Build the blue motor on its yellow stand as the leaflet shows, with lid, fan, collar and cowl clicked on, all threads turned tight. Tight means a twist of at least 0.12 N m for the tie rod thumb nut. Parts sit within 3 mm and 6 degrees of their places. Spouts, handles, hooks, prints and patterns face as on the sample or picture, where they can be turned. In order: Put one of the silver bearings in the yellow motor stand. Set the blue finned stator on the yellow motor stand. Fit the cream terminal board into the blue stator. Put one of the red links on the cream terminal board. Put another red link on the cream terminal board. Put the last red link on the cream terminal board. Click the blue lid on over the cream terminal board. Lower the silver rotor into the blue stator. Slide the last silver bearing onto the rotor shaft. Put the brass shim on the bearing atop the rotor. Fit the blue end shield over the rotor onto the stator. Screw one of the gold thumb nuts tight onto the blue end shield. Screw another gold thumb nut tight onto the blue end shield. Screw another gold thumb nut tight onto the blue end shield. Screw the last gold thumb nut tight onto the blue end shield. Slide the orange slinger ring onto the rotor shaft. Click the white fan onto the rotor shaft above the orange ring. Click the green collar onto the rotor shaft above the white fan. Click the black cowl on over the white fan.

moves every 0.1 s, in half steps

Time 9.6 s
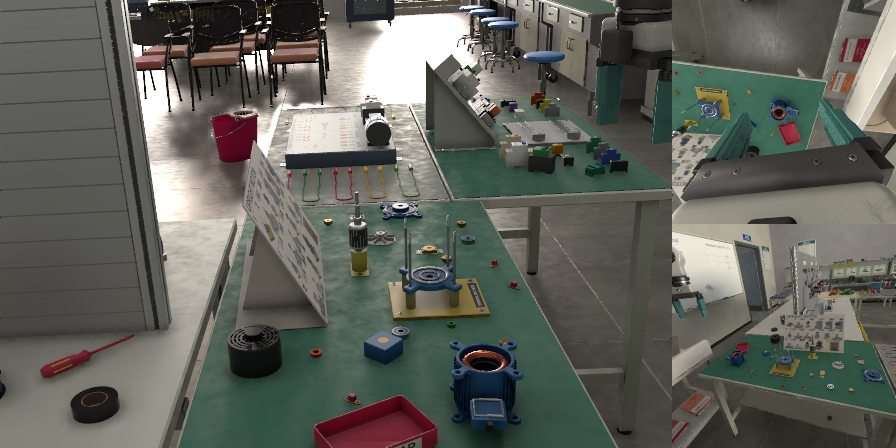C521 R584564482500600500531500405094e629541422

hold
hold
R496500501500502503500
R488498501499504506500
R481498505498506507500
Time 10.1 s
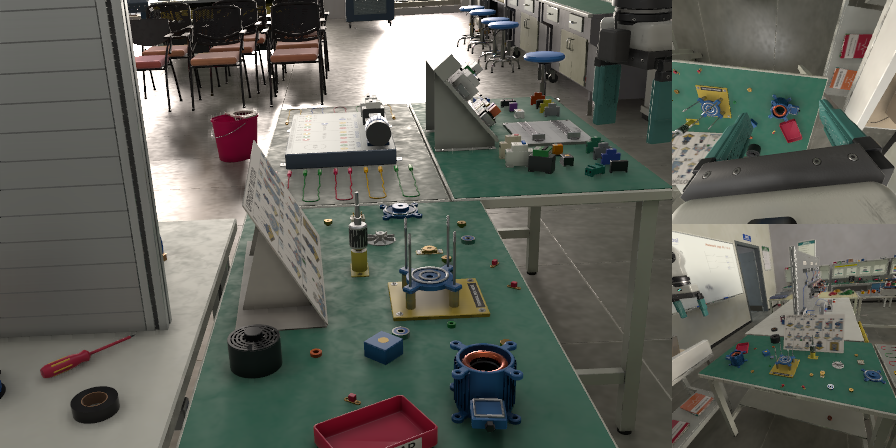C521 R583564482498600500529501404094e629541422

R472498507497506510500e482510506
R463498508498508514500e476514514
R456494512498512517500e474514513
R447492514496514518500e471510512
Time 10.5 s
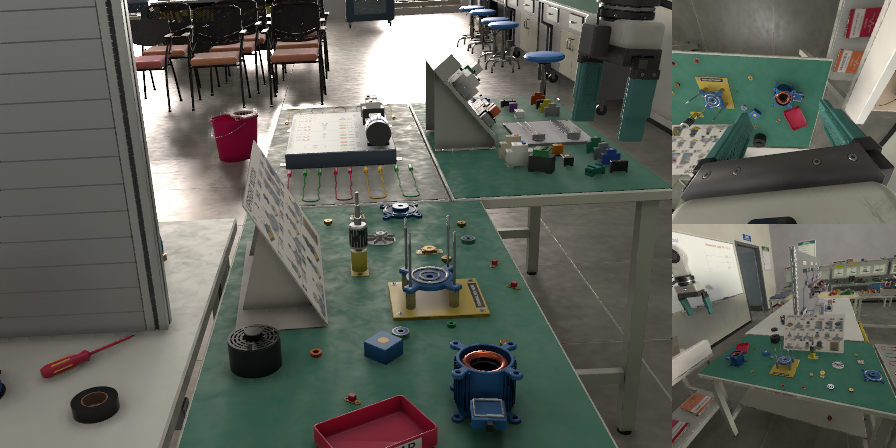C521 R575563484488599499522501402094e624543424

R441492516496516521500e466514519
R434488516494516525500e465516520
R428484521494518528500e462518522
R422480523492518529500e457520526
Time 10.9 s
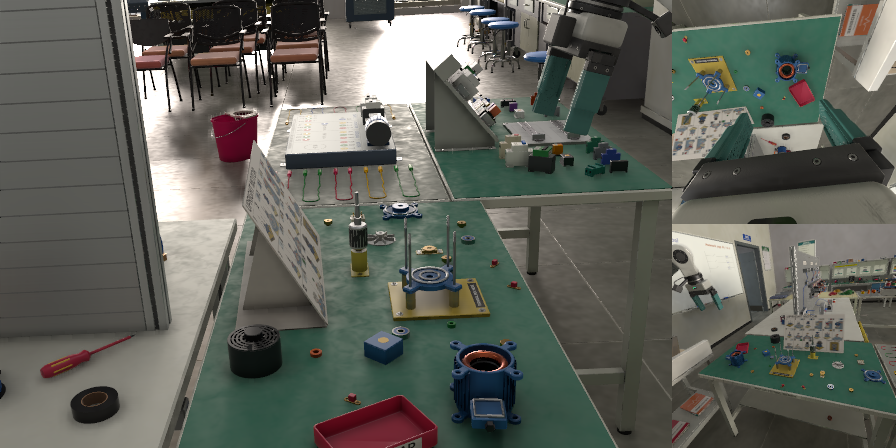C521 R563561487473596498511501401094e617546428

R417474524491520530500e455522530
R414470527490520533500e454524536
R410466528489518534500e452526540
R408462529486516534500e451526541
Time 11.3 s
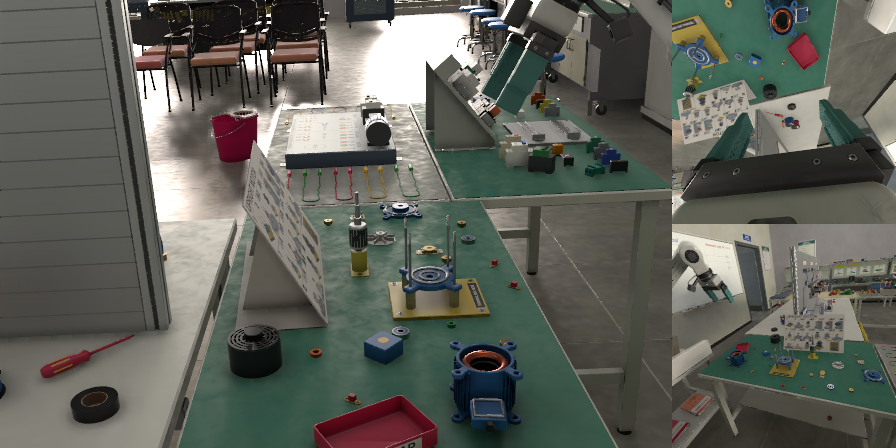C521 R545555492452588496498495400094e607551436

R408458529484516535500e452528545
R410456528483516534500e451532554
R410452525480512533500e450532559
R413452522479510532500e454532561
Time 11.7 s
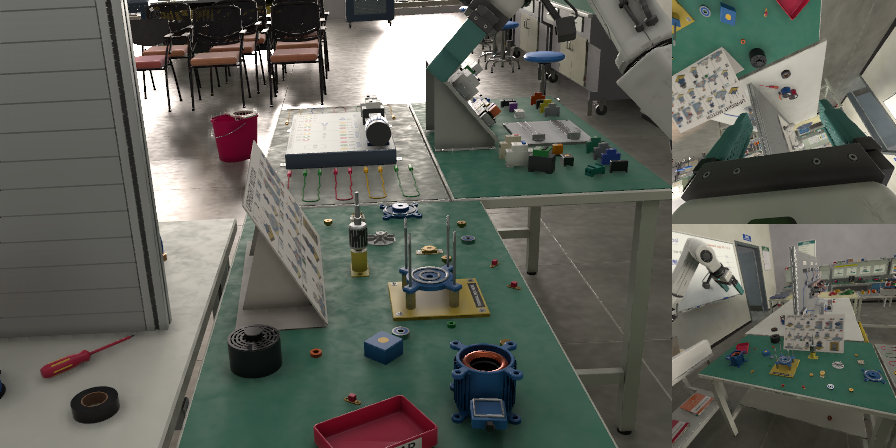C521 R523545498430571492490479403094e596556447

R416452520478508530500e457534565
R421456516477504529500e459536571
R426460512474502525500e462538575
R432464507470498521500e465536578
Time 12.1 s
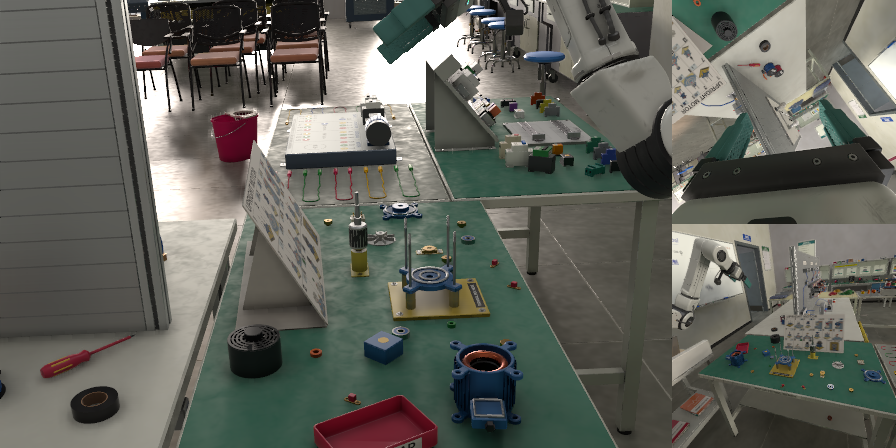C521 R507537501419556484492461408094e588563461

R437470501470494516500e469536583
R445474495473488511500e471534586
R454476483479482509500e475530588
R464480470488474504500e478524588
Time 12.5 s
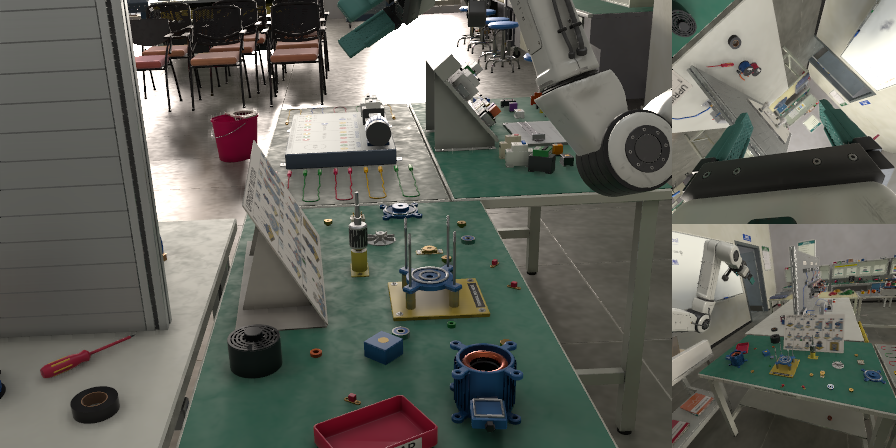C521 R497532500417547469501447415094e581570478

R477486457499466498500e479514593
R487498451509460493500e480508597
R497520457516460488500e484506599
R500540474518462484500e489504600
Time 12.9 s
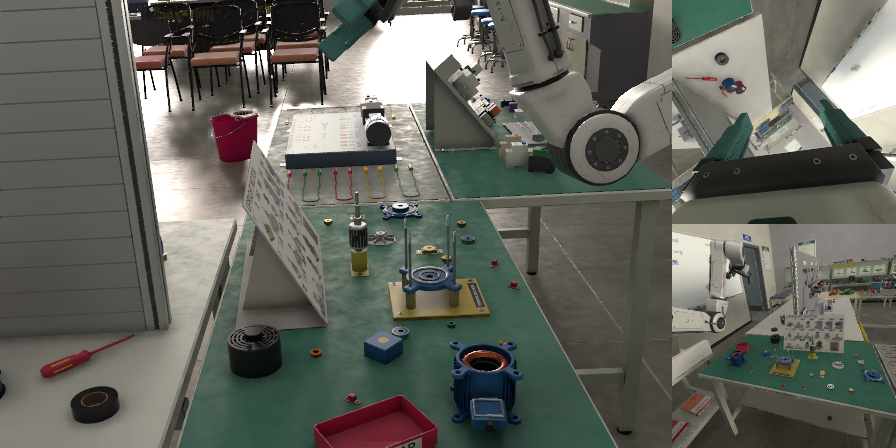C521 R494534490432555451522451416094e577572498

R500550503518468484500e495500603
R496554537518474484500e499496605
R493554566517480486500e504494606
R493554585516486488500e509492605
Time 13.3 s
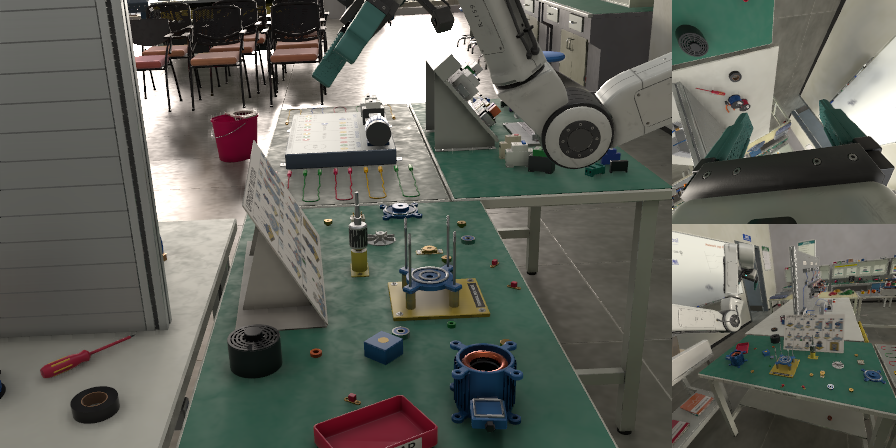C521 R492545499447568448531459414094e577571519

R498556588513488487500e515490603
R503550569515486486500e516482594
R509534524516484485500e510470574
R511516469517484486500e497460545
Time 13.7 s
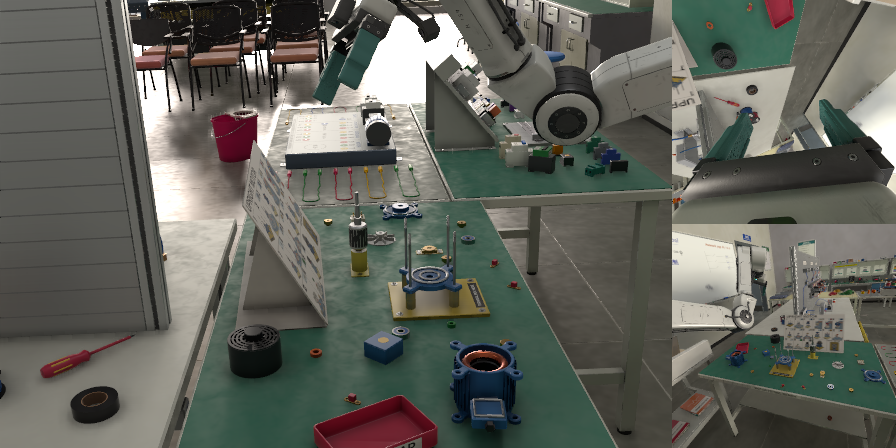C521 R493554508460578451536464414094e579567538

R513506432519486488500e490456523
R516506419519488488500e487454510
R521512423519490488500e488456507
R523520432520492487500e488456504
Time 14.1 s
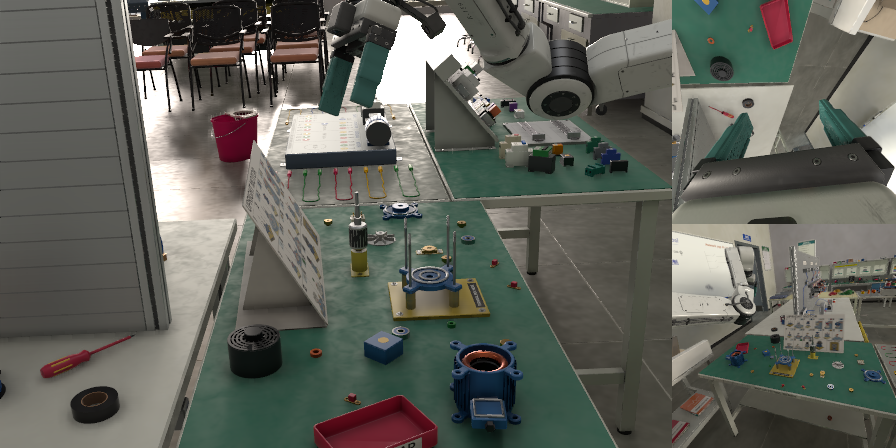C521 R497556493471587460540473412094e577558541

R522528444520494487500e489458506
R524532456519494485500e491458505
R525538467519496485500e494464505
R524538476519500485500e495466504
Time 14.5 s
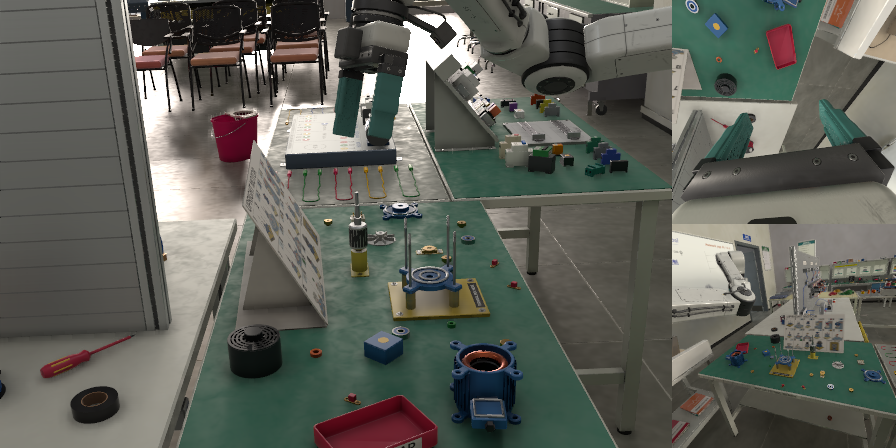C521 R501564484482594473541482410094e575550542

R525540483517502486500e497470505
R524538491516502488500e498470507
R522538498516502488500e497468505
R519536505516504488500e497474502
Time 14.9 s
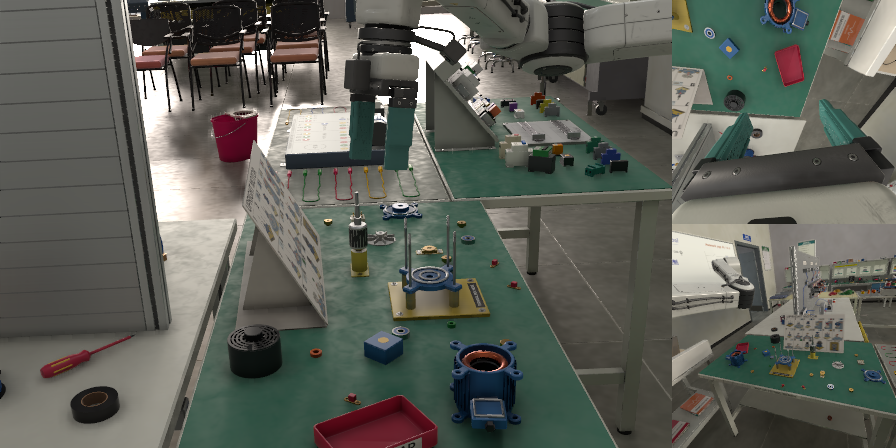C521 R506571482489598483538489408094e575543543

R519534508514506489500e498476504
R517530509513504490500e501480504
R514526512512504493500e501482504
R513524513512504493500e500480503
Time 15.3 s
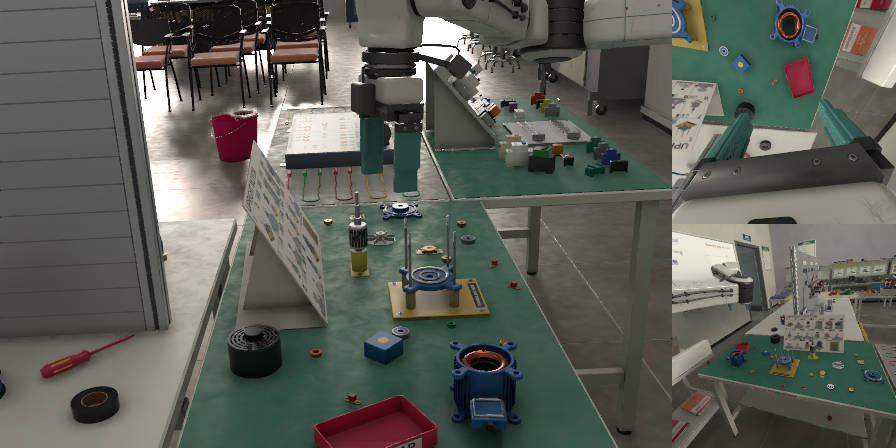C521 R509578484495600493534495406094e575539544

R511522511509504493500e498482501
R509514511506504495500e500486503
R507512509505504496500e502496503
R505508506503502498500e501498502
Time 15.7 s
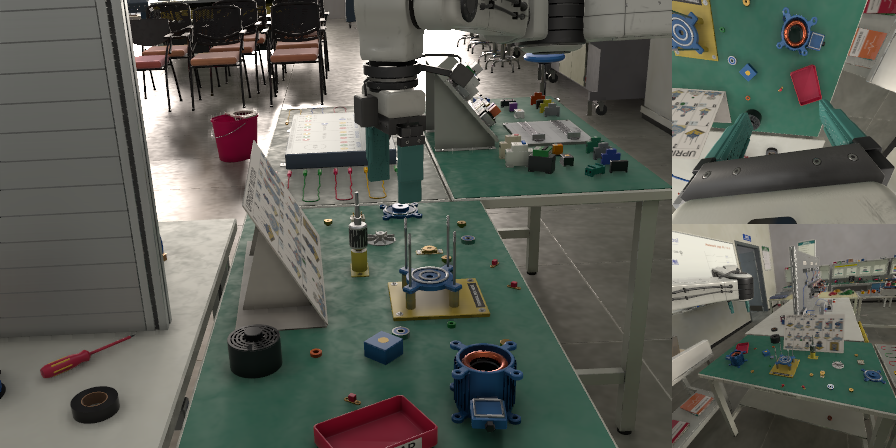C521 R511581487499600499531499405094e575536545

R504506502e501498502
R501502502502500499500
hold
hold
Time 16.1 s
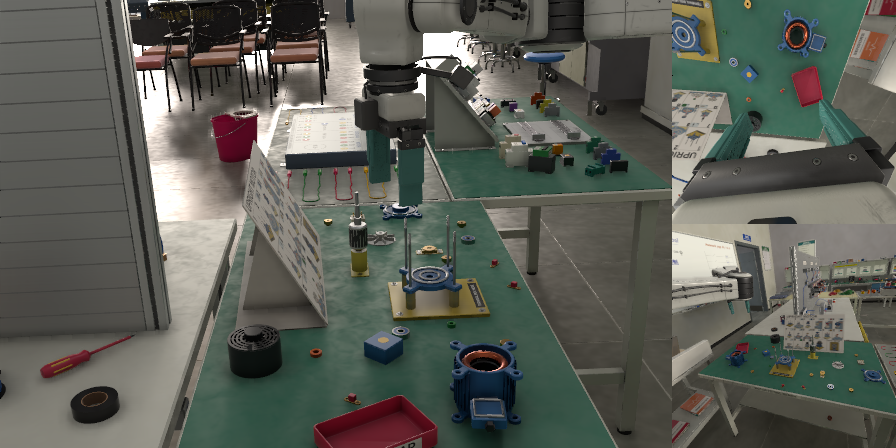C521 R511582487500600500531500405094e575536544

hold
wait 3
B500505491
B500514475
B501524458
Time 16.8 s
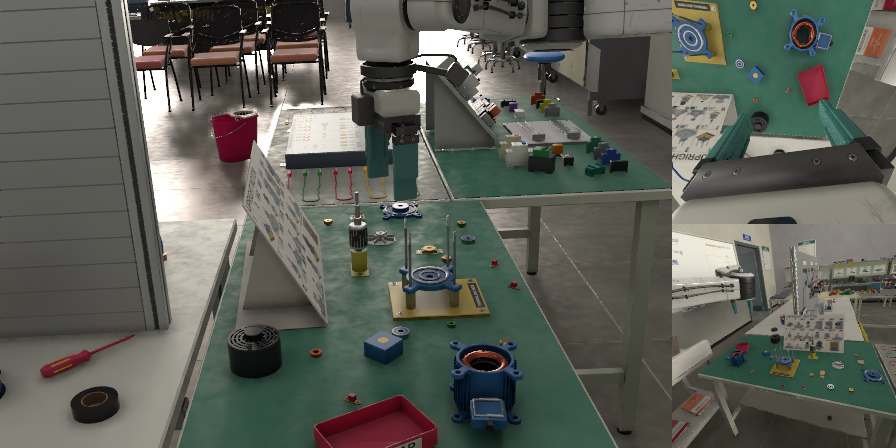C521 R511582493500600500528500404094e576536548

B502532447
B502535440
B502535439
B501531445
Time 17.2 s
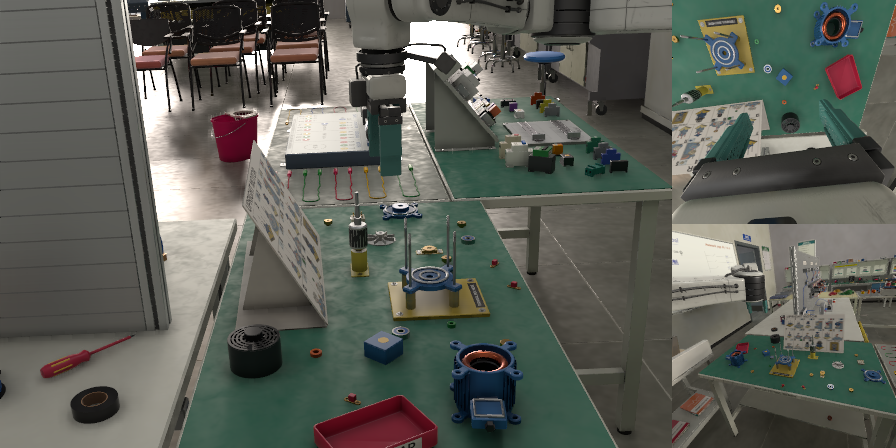C521 R510582522500600500509500400094e584536561

B501525457
B501515473
hold
hold
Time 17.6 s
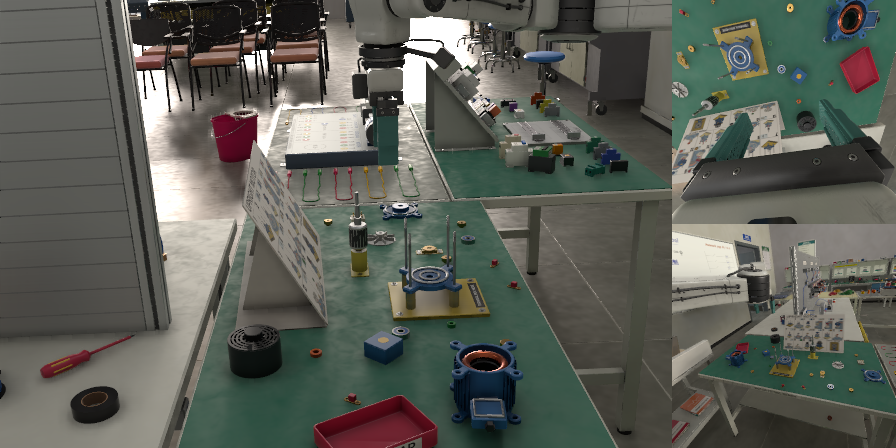C521 R511582532500600500502500400094e588536568

hold
hold
E501500
E514504
E541512
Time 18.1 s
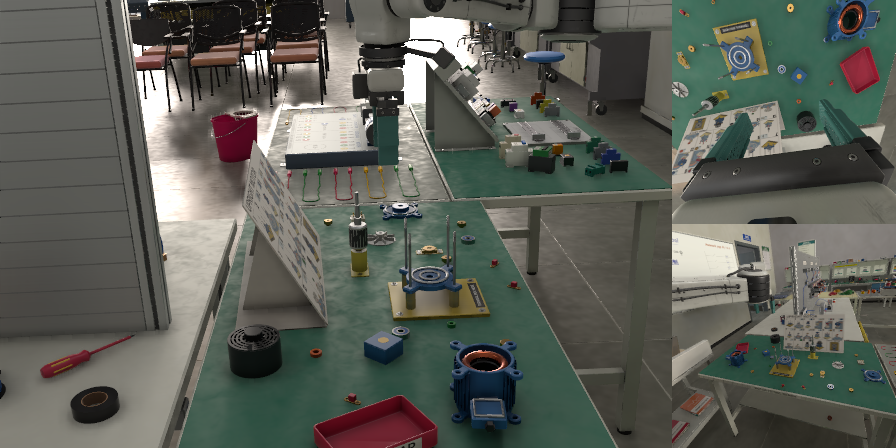C521 R511582532500600500502500400094e588536568

E575522
E603530
E615534
E608532
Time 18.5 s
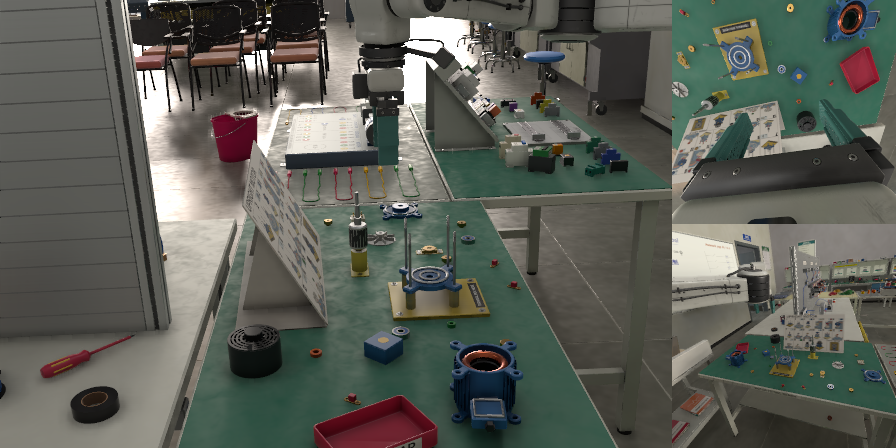C521 R511582532500600500502500400094e588536568

E582524
hold
hold
hold
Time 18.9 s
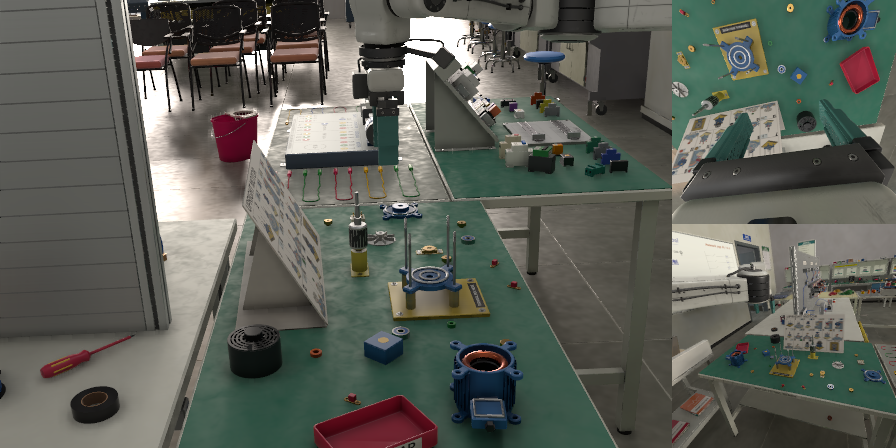C521 R511582532500600500502500400094e588536568

hold
hold
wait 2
R502534501500490500460
R504568501500480500460
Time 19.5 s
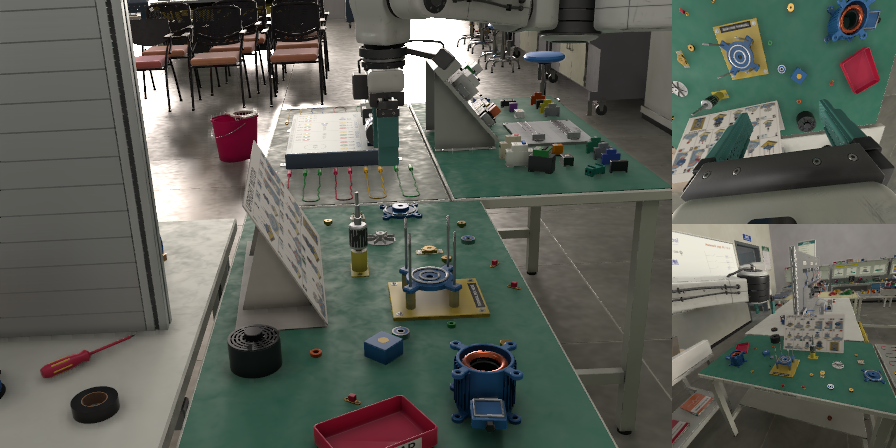C521 R511582532500600500503500400094e588537568

R506594500500474500460
R507598502500472500500e511548503
R507604502500470500461e513550500
R507602502501470502500e513546500
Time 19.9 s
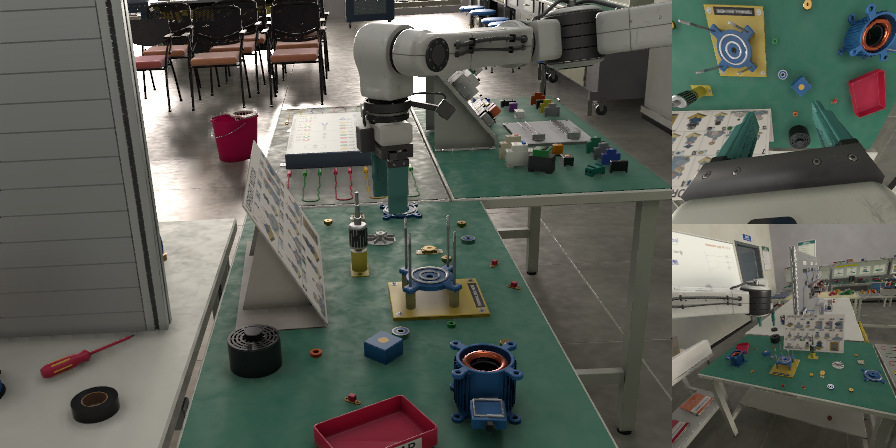C521 R513605532501600500524500403071e590548568

R508602500501470502500
R507602502500470500500
R507604502500470500500
R507604502501470502500e506546486
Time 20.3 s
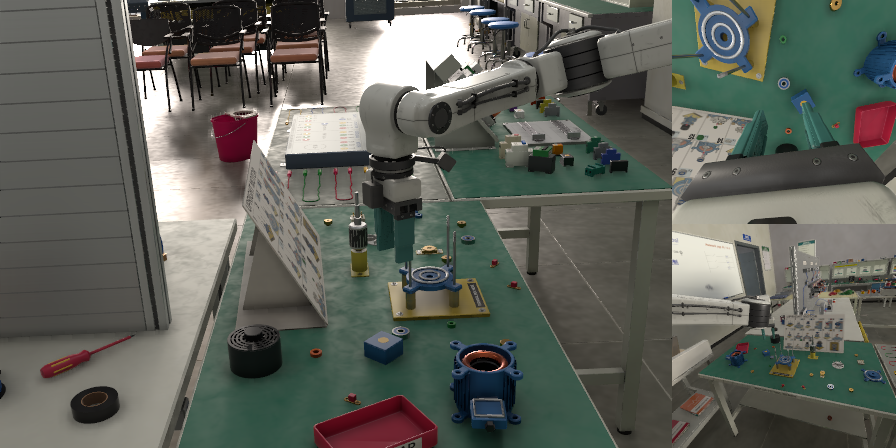C521 R514624532501600500542500409050e592559566

R507602502501470502500e504540484
R506598500500472500500e505540480
R504588501500476500500e502538479
R504570501501480502500e499530482
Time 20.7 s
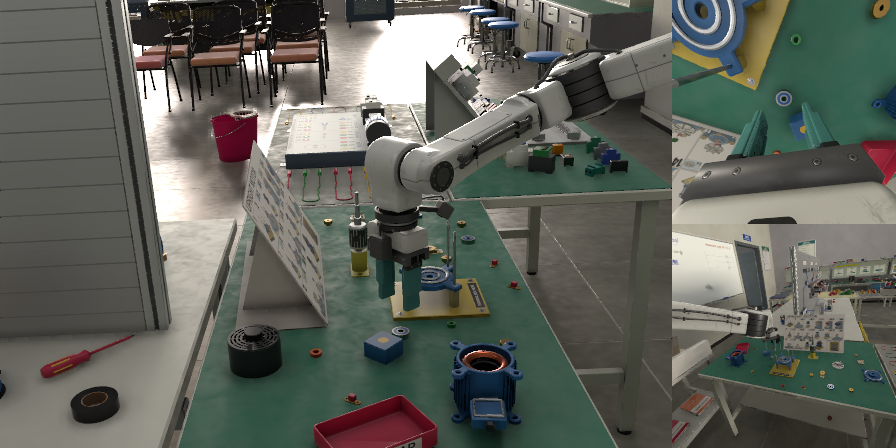C521 R515647532501600500562499421050e593567562

R502540501501488502500
hold
hold
hold
hold
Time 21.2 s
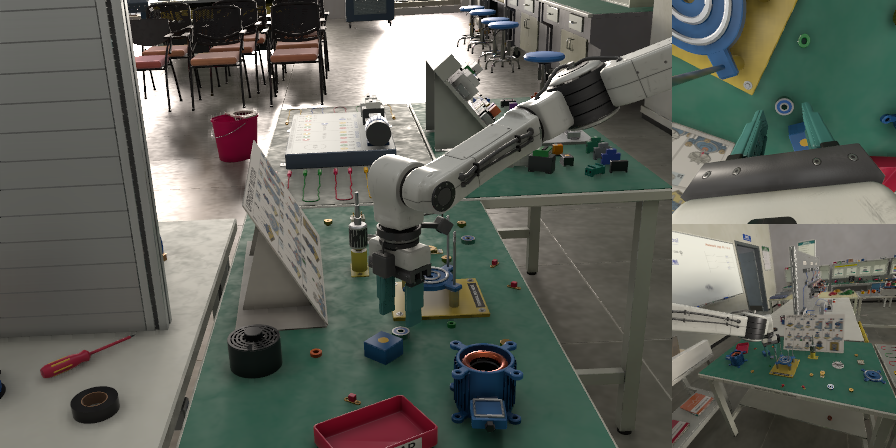C521 R516652533500600500566500425050e593569561

hold
R500498500
hold
R500498500
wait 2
R500516500
R502534499
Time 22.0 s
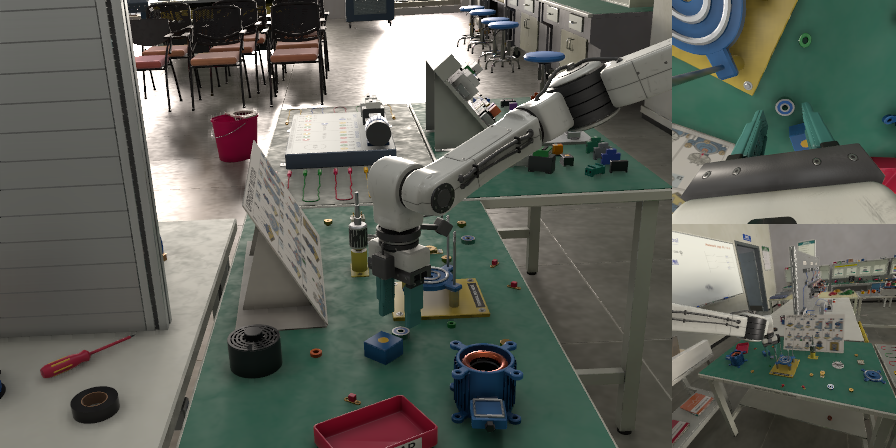C521 R516654533500600500566500425050e593569561

R502538499
R500530500
R500522500
R502518499
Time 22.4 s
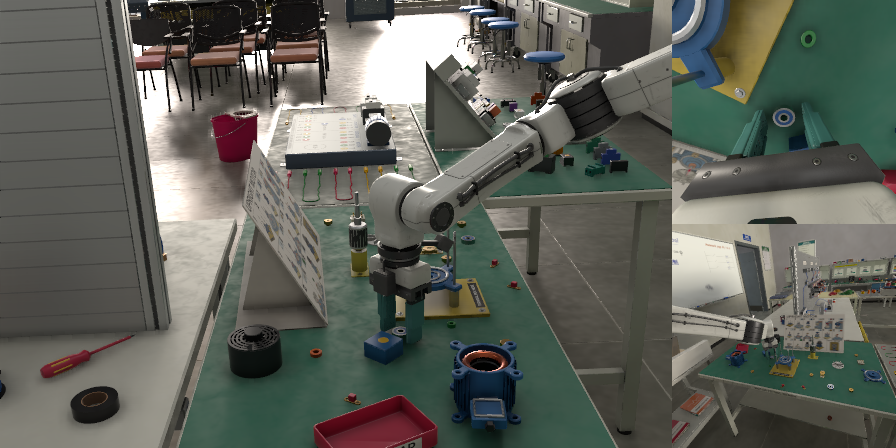C521 R516660533500600500566500425050e593573558

R500508500
R500504500
hold
R500504500500500500500
hold
R500500500
R500496500
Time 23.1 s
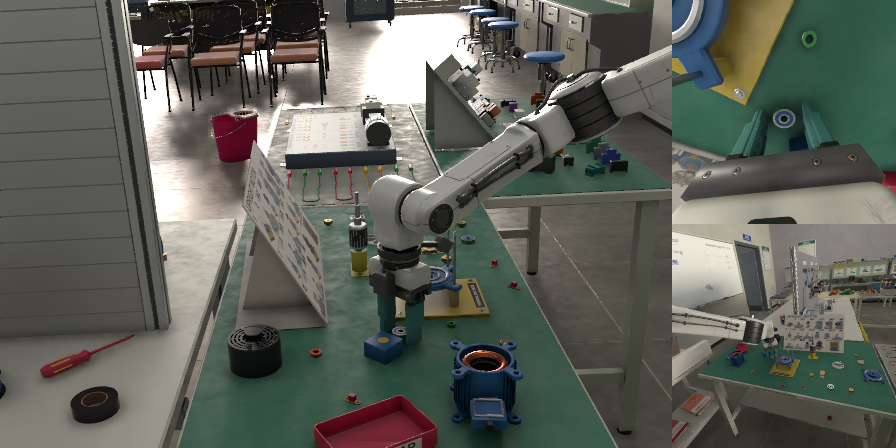C521 R516660533500600500566500425050e593573557

R500492500500500500460
R498492501500500500460
R500496500500500500460
hold
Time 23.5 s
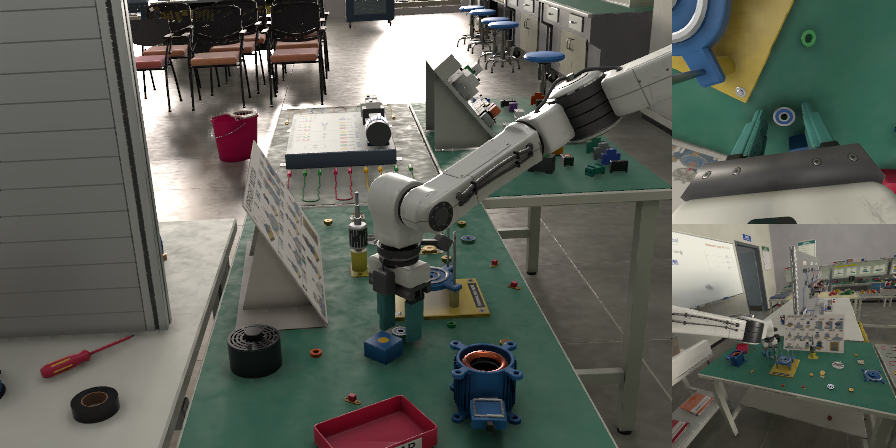C521 R516659532500600500566500425049e593573558

hold
R500500500500500500460
R500500500500500500465
hold
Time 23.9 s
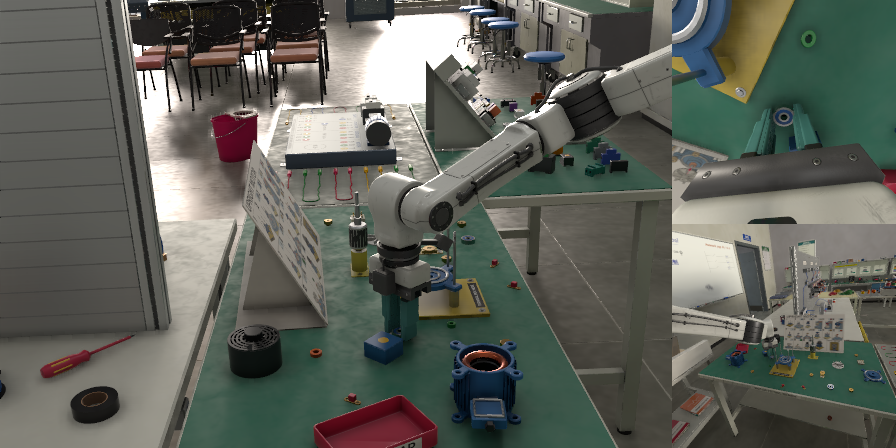C521 R516659533500600500566500425028e593573558

hold
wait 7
R501464502500506500500
R503428503500514500500e506466534
R506402513500522500500e509456545
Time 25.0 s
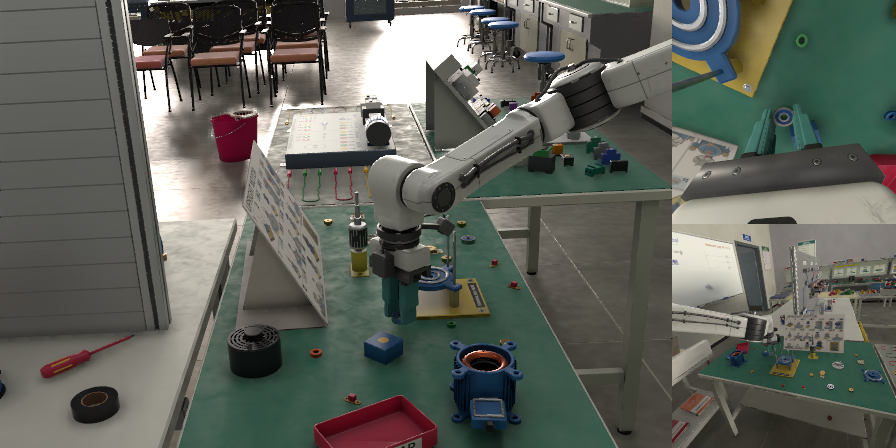C521 R516652533500600500562500422028e594570561

R512398521499526498500e516456547
R515394529499526498500e520458546
R518394532500526500500e522456546
R522402539500526500500e526458547
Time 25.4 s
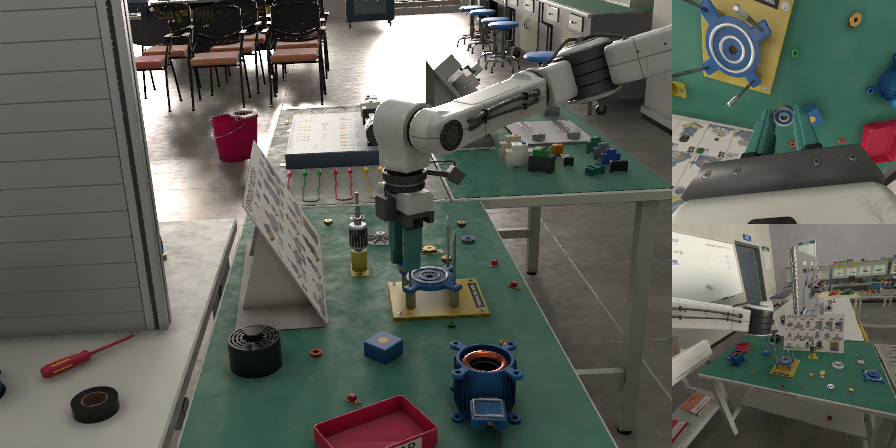C521 R519629539500600500545501411028e597561571

R525410549499528498500e530460545
R534438567499528498500e543474548
R541470582500526500500e553490547
R543516583500526500500e557514538
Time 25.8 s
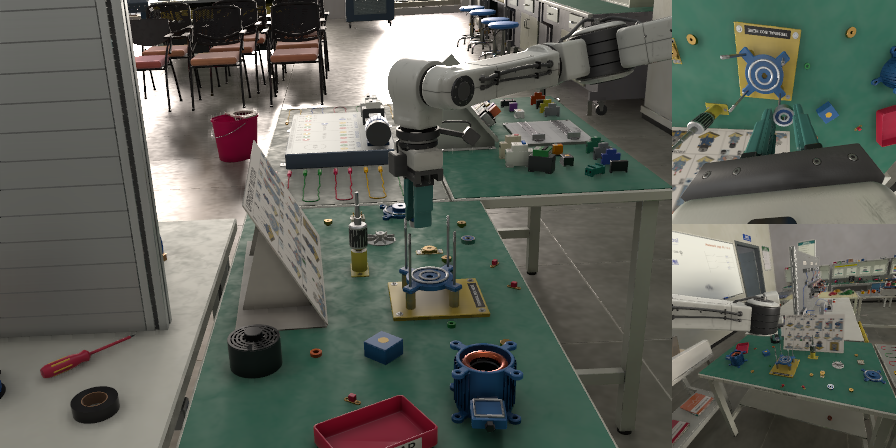C521 R526618554500600500526500404028e606555581

R535552571499526498500e550530523
R524584547499528498500e535546504
R512596528500526500500e518552491
R508592512500522500500e510548485
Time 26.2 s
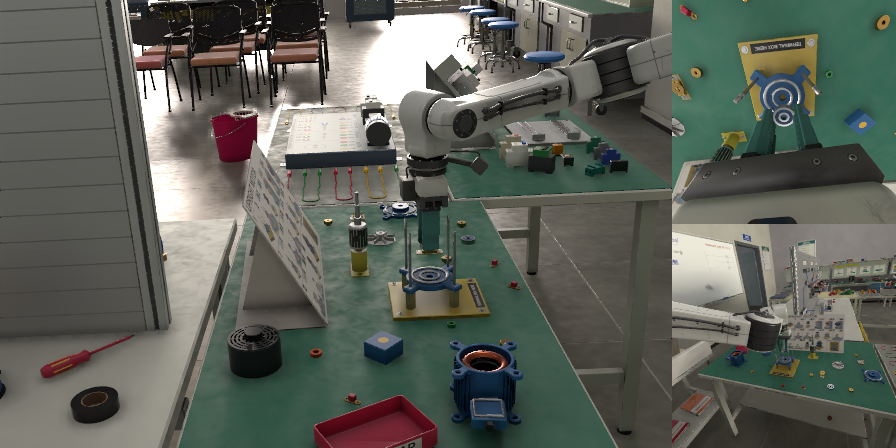C521 R531635563501600499508499400028e613564582

R504574507501518502500e504538484
R503542503501512502500
R501514502
hold
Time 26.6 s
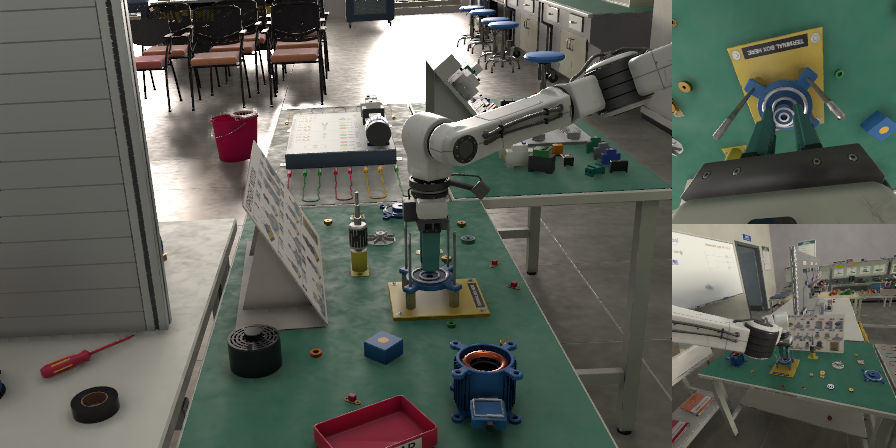C521 R531643563500600500501500400028e614569580

hold
hold
hold
R499498498
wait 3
R500510500
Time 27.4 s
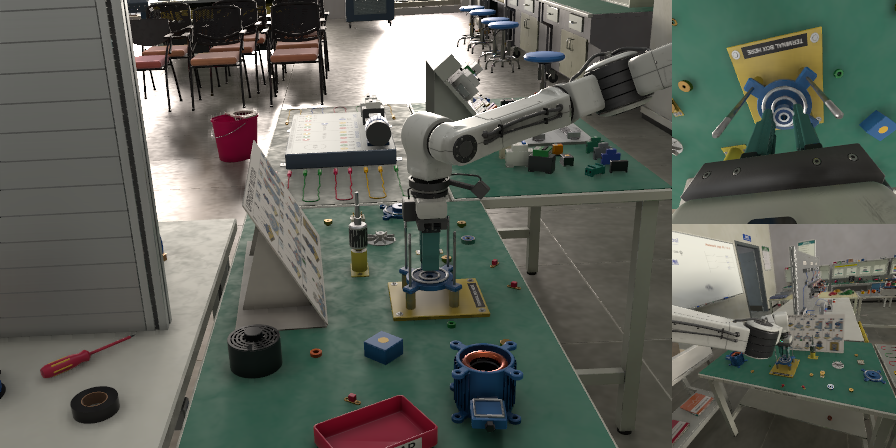C521 R531643563500600500501500400028e614569580

R499520498
R501524498
R500518500
hold
